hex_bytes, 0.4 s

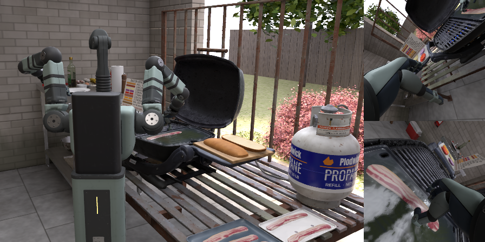R -85 509 1881, 0 100 0, -65 0 76, 32, tips 13 9 91, 13 69 91, 5 37 62, -8 34 55. L -656 331 1864, 10 98 15, -60 18 -78, 81, tips 13 10 103, 18 -89 104, 3 -89 105, -11 -90 102. Base. Camera 772, 1 24 97, 100 -2 0

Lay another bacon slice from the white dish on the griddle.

6BB60456D7FD7ED6529AB8008008008008008008008008008008008007FB80A7FF800800800000800800800800800800800800800800800800800800800
